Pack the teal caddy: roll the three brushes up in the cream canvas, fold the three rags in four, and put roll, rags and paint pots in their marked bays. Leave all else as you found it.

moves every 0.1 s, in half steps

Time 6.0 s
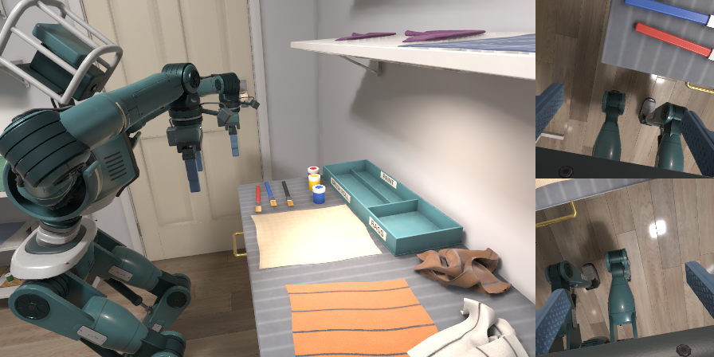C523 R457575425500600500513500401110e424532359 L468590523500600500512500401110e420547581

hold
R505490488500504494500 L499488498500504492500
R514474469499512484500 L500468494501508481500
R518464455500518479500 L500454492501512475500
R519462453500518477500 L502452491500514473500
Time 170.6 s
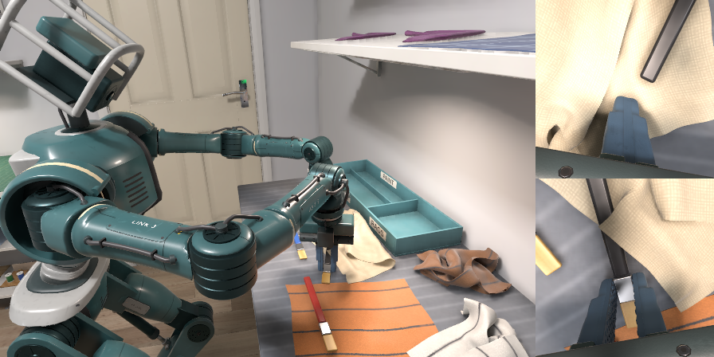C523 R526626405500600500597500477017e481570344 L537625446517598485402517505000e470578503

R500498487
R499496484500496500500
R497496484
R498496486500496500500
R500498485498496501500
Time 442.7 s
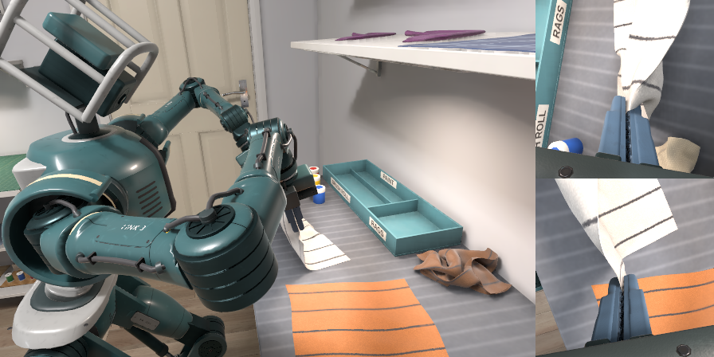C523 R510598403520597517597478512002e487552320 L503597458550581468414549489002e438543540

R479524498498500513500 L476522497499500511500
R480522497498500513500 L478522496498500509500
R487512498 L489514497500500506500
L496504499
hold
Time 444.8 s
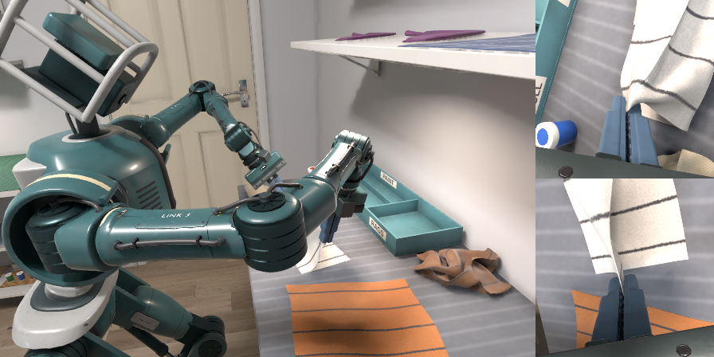C523 R526611409475597503592523532002e498560344 L510609462559579484421554473002e445545537

R521526508495492510500 L516522506501492498500
R516528506494494508500 L516524504501494498500
R516530506494494508500 L516524504501494498500
R516530506496494507500 L515524502501494498500
R516530506497494509500 L517524501501494498500
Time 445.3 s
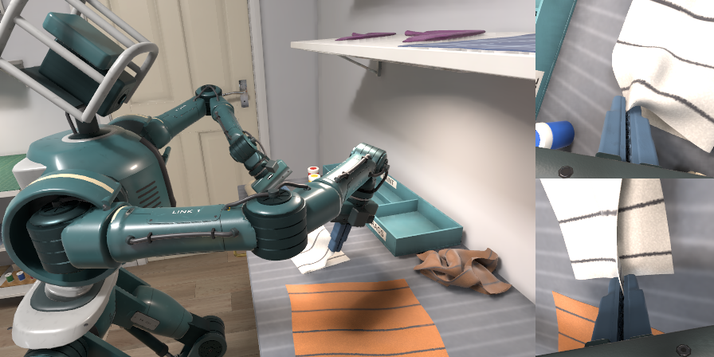C523 R531618411467594496588532536002e499564355 L515616463562578489424557469002e450549535

R512522505496494507500 L513520502499494498500
hold
hold
hold
hold
hold
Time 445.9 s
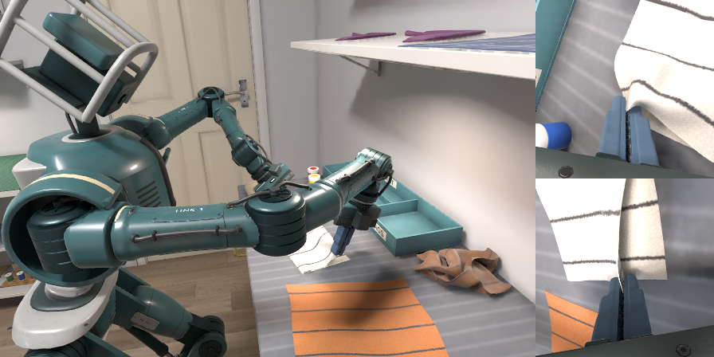C523 R532620412465594494586534537002e499566360 L516617463563577490425557467002e452550534

hold
hold
R502500501
hold
R500500500
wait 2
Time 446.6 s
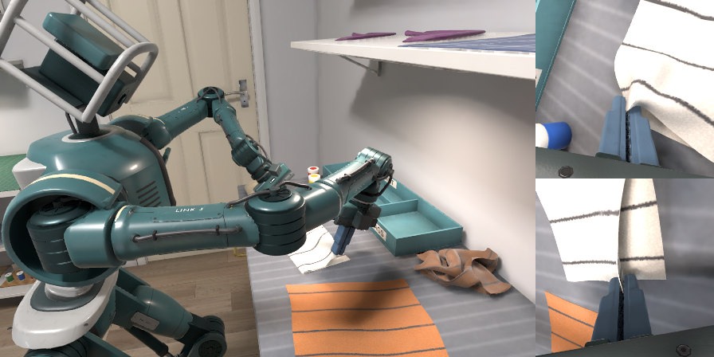C523 R532620412465594494586534537002e499566360 L516617463563577490425557467002e452550534

hold
R500504500 L496504501
R500508500 L492506502
R502510499e501498502 L492508502
R502510499500500500511 L492508502502500499511
R502504499 L492504502
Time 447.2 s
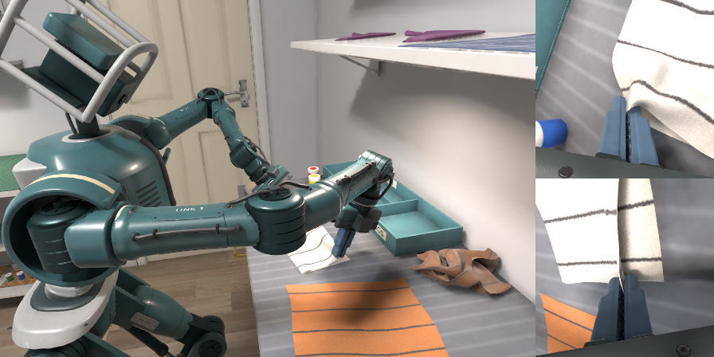C523 R532622412465594494586534537007e499566361 L514619464563577490425557468006e451551535

R502500499500500500519 L494498502500500500520
R502496501 L498496501
R505492503500500500506 L496494501500500500506
R511482501 L489488505
R516470499 L482480510
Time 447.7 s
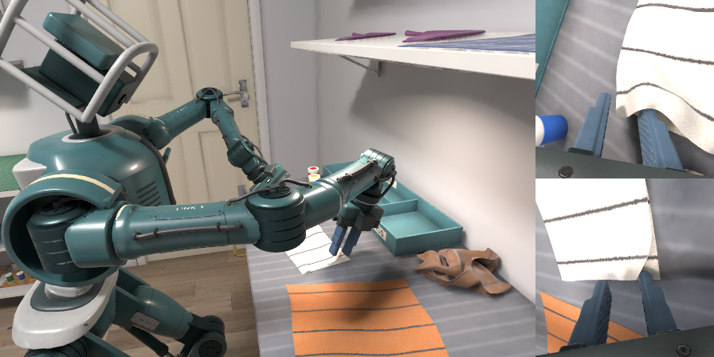C523 R534620412465594494586534537028e499565362 L512618465563577490425557468028e449551536

R519464501 L480476510
R516466499499502498505 L483476511498502501505
R502472499504510493500 L494480508498510507500
R487478500509520487500 L507484504498518515500e482476503
R480480497510524485500 L515484502497520518500
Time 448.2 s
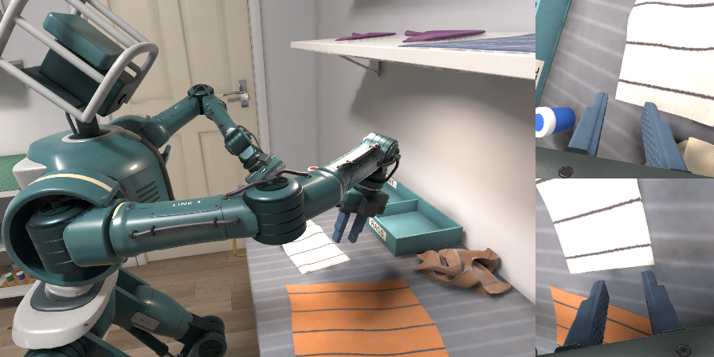C523 R536612412469595498589530533033e499561358 L509612467559579486421554471033e443547539

R479482498510524485505 L515484502497520518505
R479482498510526485500e490484432 L514486506497522518500
R480482497510526485500 L514484504497522518500
R480480497510524485500 L512484505497522518500
R479480498510524485504 L512484505497522518504
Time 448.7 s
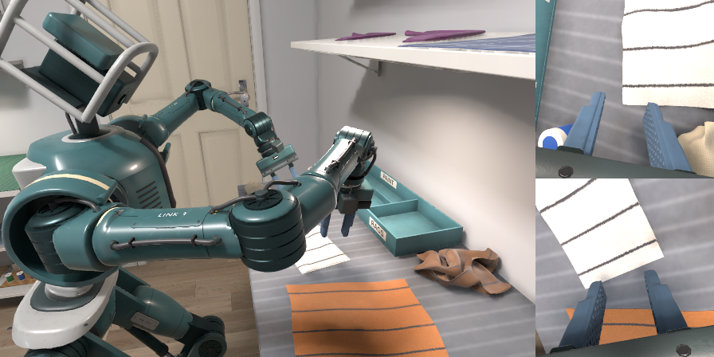C523 R530607411488598514599511511038e497558340 L514607468539588472408537489038e442544539

R479480498510524485500 L514484504497522518500
R480482497508522485500 L511484503497520518500
R489490497506514492500 L507490502497512511500
hold
R500500500500500500500
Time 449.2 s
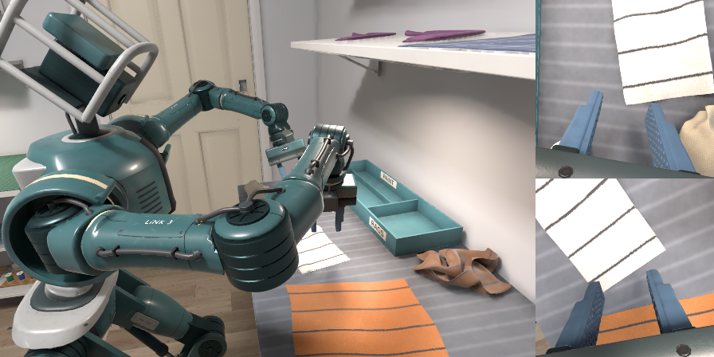C523 R526604411501598521600500495042e493556331 L516604469524591465403526501042e446545537

hold
R498500501500502500500 L501500498500502500503
R489504505502514499500 L507504488501514504500
R478506511504526499503 L514506477504528507504
R470506513504530499500 L517508474504534507500
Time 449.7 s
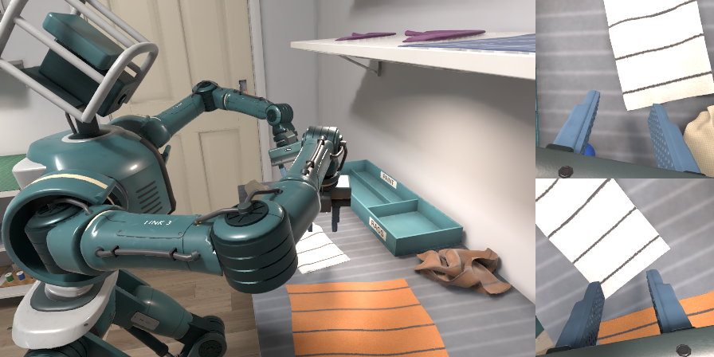C523 R523604412504597522599500485045e493556330 L518604466517592464403523512047e450546534

R470506511506532498500e495492491 L517508474502534508500
R470506511506532498500e495492491 L517506474503532510500
R472506510506530500500e496494495 L519506472505532509504
R472508512504530501500 L517508474504534507500
R470508513504532499503 L518506476502534508503
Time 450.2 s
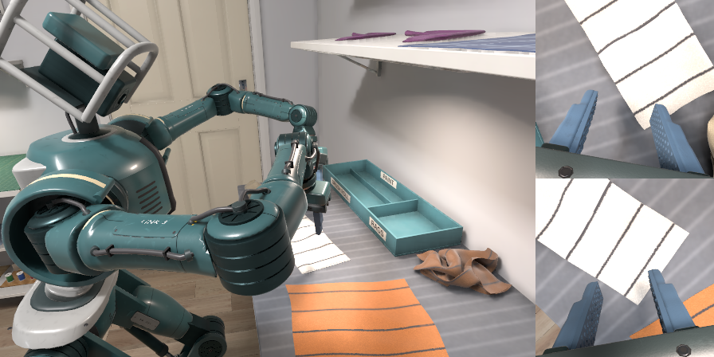C523 R516606415511596525591500459045e492555328 L522606459500594465410515540051e463548524

R470506513506532498500 L518506476503532510500e545506447
R472508512506532498500 L517508472503532510500
R478512519504532499500 L508512471504534505500
R484518530502532499500 L498518471505534503500
R485522534502534499500 L496520472506532500500
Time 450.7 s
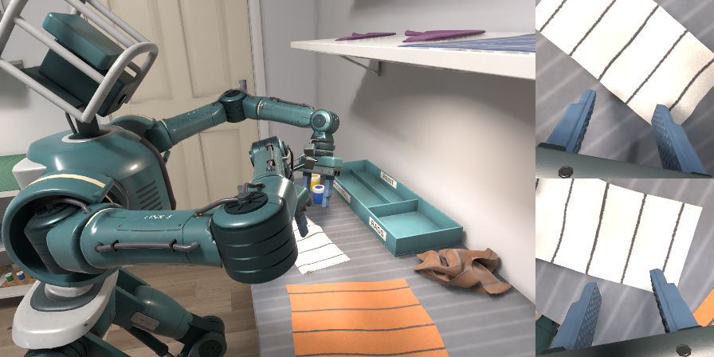C523 R509609421522595523572500431048e494554333 L525609451481594471428507570054e473551510

R487522533502534499500 L496522472506532500500
R487520533502534499500 L495520470506532500500e522504456
R487520533502534499500 L495520470506534500500e520504454
R487522533501532498500 L496520472507534502500e519510453
R488524531499530498500 L496524474505530503500e518512455
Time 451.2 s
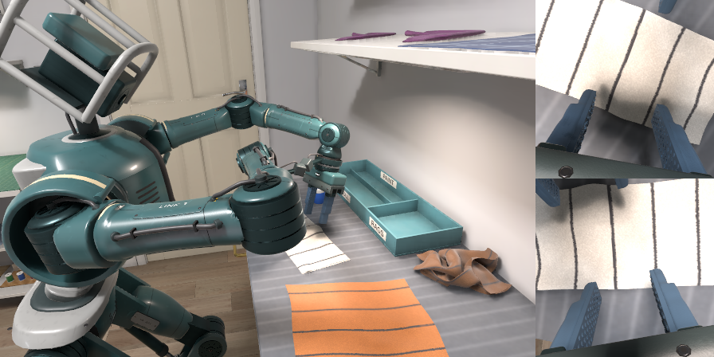C523 R506614429529594517550500413048e498555347 L524614443474595483451502587054e479553498

R493536519500520500500 L499536484502518501500
R498548507e504518513 L498548494
R500538500 L500538500
R500520500 L500520500
R498512501 L500512500
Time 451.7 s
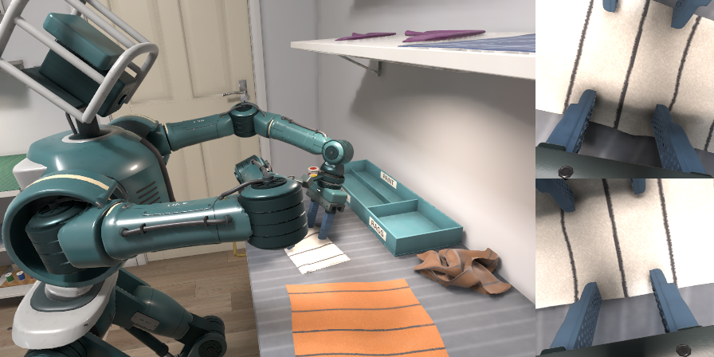C523 R504624432531594513539500408048e499558352 L524623441471595488461500592054e481558494

R500510500 L500512500
R500506500
hold
hold
hold
R500500500500500500493 L501506502500500500492
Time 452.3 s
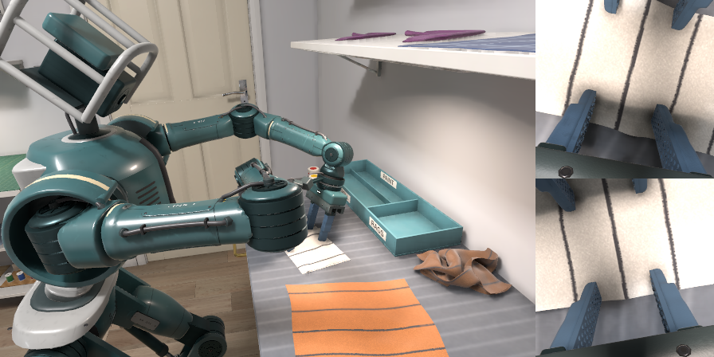C523 R504625432531594514539500408048e499559352 L523625440471595488461500592054e481559494

hold
L502506501
hold
R502500499500500500496 L500506500499500498493
L502506501
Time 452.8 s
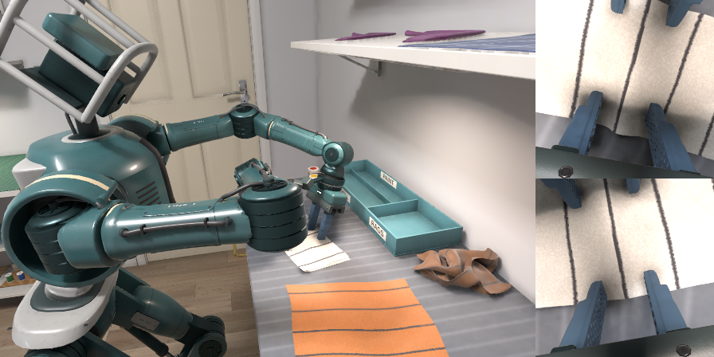C523 R504625432532594514539500408037e499559352 L524625441472595488461500592040e481559494

L502504501500500500500
hold
hold
R500500500500500500494 L500506500500500500494
L502506501
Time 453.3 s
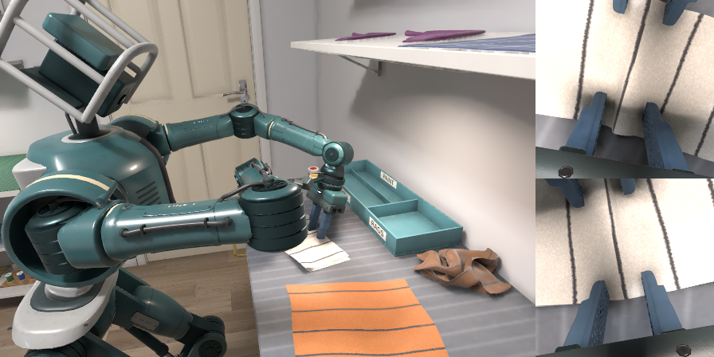C523 R504625432532594514539500408031e499559352 L524625441471595488461500592034e481559494

R500502500
hold
hold
R500500500500500500494 L502506501500500500494
hold
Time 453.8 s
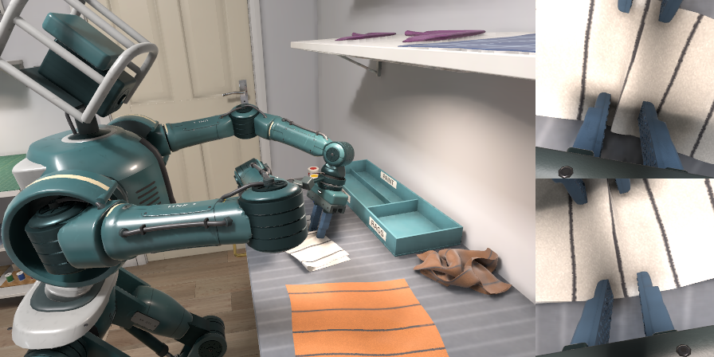C523 R504625432532594514539500408025e499559352 L524625441471595488461500592028e481559494

hold
hold
R502500501500500500495 L502506501499500498493
hold
R500502500
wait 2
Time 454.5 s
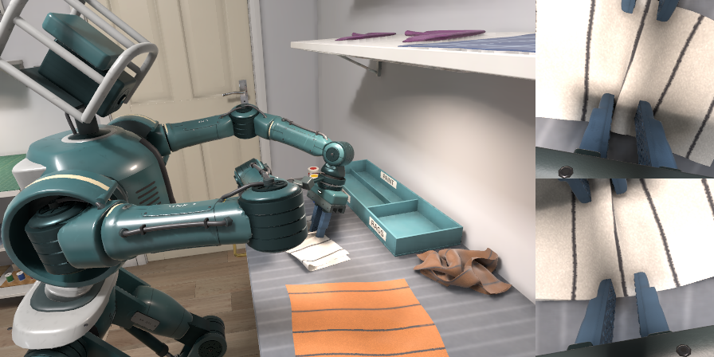C523 R504625432532594514539500408020e499559352 L524625441472595488462501592022e481559494

R500500500501500502495 L502506501502500499493
hold
R502500499500500500500
hold
hold
R500502500500500500495 L502504501500500500494
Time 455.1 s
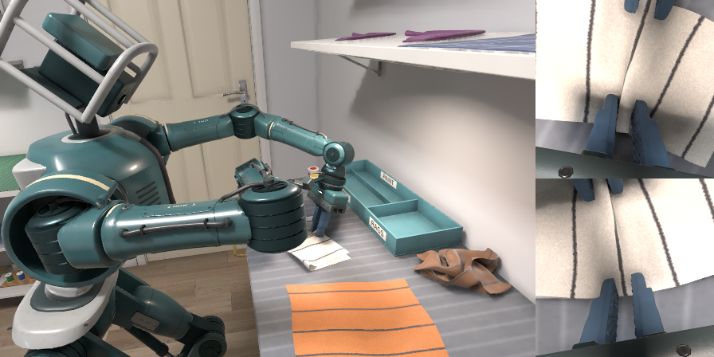C523 R504625432531594514539500408015e499559352 L524625441472595488462500592015e481559493

hold
hold
L501506504
R501500502500500500495 L503506503500500500494
R501500502500500500495 L503504503500498500494
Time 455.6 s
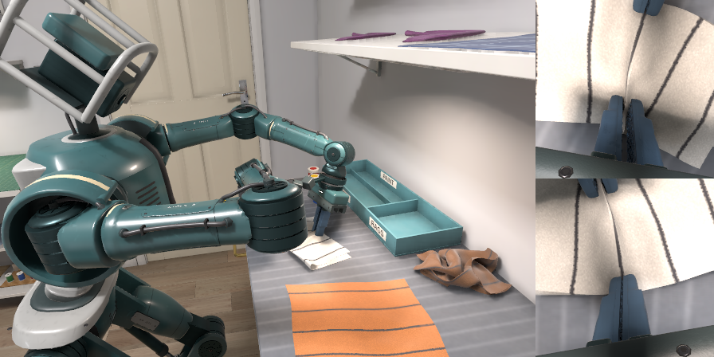C523 R504626432531594514539500408000e499559352 L525625441472595488462500592006e481559493

hold
hold
hold
L502506501500500500490
hold
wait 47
